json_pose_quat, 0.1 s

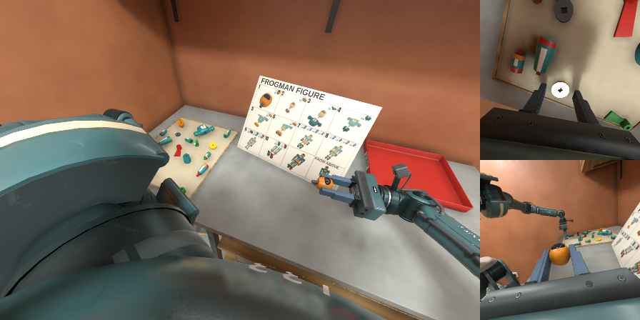R 444 128 157, -53 85 8, 85 53 1, 35. L 146 641 27, 0 -1 -100, 59 -81 1, 51. Base. Head 47 44. Camera 85 60 527, 49 53 -69, 73 -68 0
{"right": {"position": [0.444, 0.128, 0.157], "rotation": [0.640, -0.327, -0.595, -0.359], "gripper": 0.035}, "left": {"position": [0.146, 0.641, 0.027], "rotation": [0.005, 0.950, 0.311, -0.003], "gripper": 0.051}, "base": [0.000, 0.000, 0.000], "head": [0.819, 0.767]}

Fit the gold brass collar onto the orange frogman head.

{"right": {"gripper": 0.000}, "left": {"position": [0.145, 0.641, 0.019], "rotation": [0.005, 0.951, 0.310, -0.002]}}
